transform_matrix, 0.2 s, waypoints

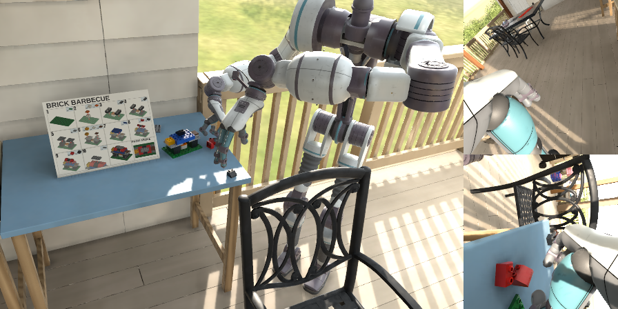R 281 -486 833, 70 -12 -71, 17 98 0, 28, tips 24 25 134, 25 92 135, 9 55 93. L 682 -127 1126, 0 0 -100, -100 0 0, 119, tips 21 14 152, 30 -130 154, 6 -130 154. Base. Camera 1585 393 1803, -72 -42 -56, -54 84 7
right matrix: -0.696 0.174 0.696 0.281 0.122 0.985 -0.123 -0.486 -0.707 -0.001 -0.707 0.833; gripper: 0.028; thumb: 0.024 0.025 0.134; index: 0.025 0.092 0.135; middle: 0.009 0.055 0.093
left matrix: 0.001 -1.000 0.000 0.682 -1.000 -0.001 0.001 -0.127 -0.001 0.000 -1.000 1.126; gripper: 0.119; thumb: 0.021 0.014 0.152; index: 0.030 -0.130 0.154; middle: 0.006 -0.130 0.154
base: 0.000 0.000 0.000

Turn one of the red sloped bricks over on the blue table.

right matrix: -0.696 0.174 0.697 0.281 0.123 0.985 -0.124 -0.485 -0.708 -0.001 -0.707 0.814; thumb: 0.024 0.024 0.134
